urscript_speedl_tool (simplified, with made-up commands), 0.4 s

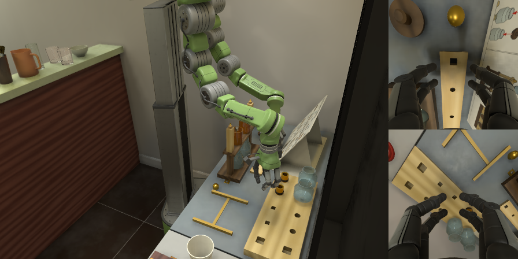R 220 725 812, 0 100 0, -30 0 95, 24, tips 19 -20 146, 18 20 147, -18 20 146, -18 -20 147. L 367 876 1303, 0 100 0, 87 0 -49, 63, tips 18 39 146, 18 -40 147, -18 -39 147, -18 40 146. Base. Camera 878, -3 51 86, 100 6 0

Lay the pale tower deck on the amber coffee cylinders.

right: speedl(in_tool([0.000, 0.000, 0.000, 0.00, 0.00, 0.00]), a=5)
right: rq_move(207)
right: set_thumb([0.000, 0.000, 0.000])
right: set_index([0.000, 0.000, 0.000])
right: set_middle([0.000, 0.000, 0.000])
right: set_ring([0.000, 0.000, 0.000])
left: speedl(in_tool([-0.005, -0.002, 0.041, 0.00, 0.00, 0.00]), a=5)
left: rq_move(126)
left: set_thumb([0.000, 0.000, 0.000])
left: set_index([0.000, 0.000, 0.000])
left: set_middle([0.000, 0.000, 0.000])
left: set_ring([0.000, 0.000, 0.000])
set_base([0.000, 0.000, 0.000])
